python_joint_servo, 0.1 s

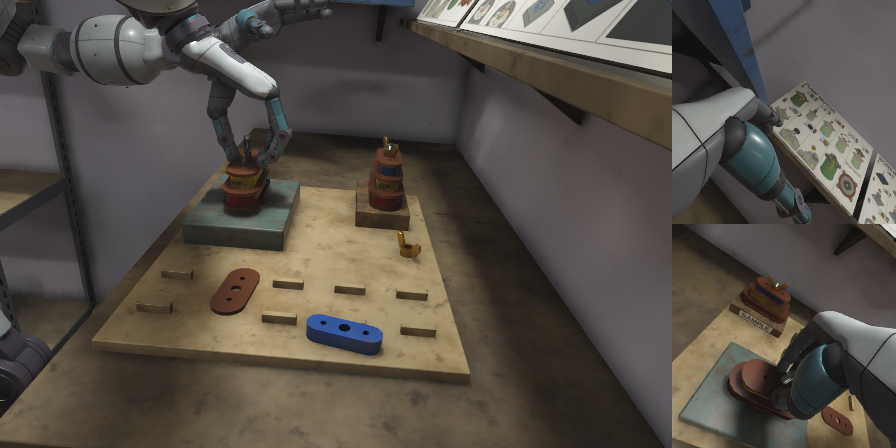R joints 98 10 -112 118 40 -89 121, 495 159 133, 0 2 -100, 100 -4 0, 29, tips 21 35 152, 30 82 154, 6 87 154. L joints -18 39 16 126 64 10 54, 534 388 321, 73 -68 8, -62 -71 -34, 119, tips 21 13 152, 30 -130 154, 6 -130 154. Torso joints 540. Camera 651 -528 350, -1 90 -43, 100 5 7
right.servo_j([1.718, 0.171, -1.961, 2.067, 0.705, -1.557, 2.106])
right.gripper.move(0.029)
right.move_thumb(0.021, 0.035, 0.152)
right.move_index(0.030, 0.082, 0.154)
right.move_middle(0.006, 0.087, 0.154)
left.servo_j([-0.312, 0.685, 0.287, 2.193, 1.113, 0.182, 0.940])
left.gripper.move(0.119)
left.move_thumb(0.021, 0.013, 0.152)
left.move_index(0.030, -0.130, 0.154)
left.move_middle(0.006, -0.130, 0.154)
torso.move(0.540)

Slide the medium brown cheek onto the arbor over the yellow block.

right.servo_j([1.706, 0.170, -1.969, 2.061, 0.693, -1.552, 2.108])
right.gripper.move(0.027)
right.move_thumb(0.022, 0.032, 0.153)
right.move_index(0.030, 0.084, 0.155)
right.move_middle(0.006, 0.084, 0.154)
left.servo_j([-0.314, 0.686, 0.284, 2.190, 1.112, 0.185, 0.941])
torso.move(0.541)
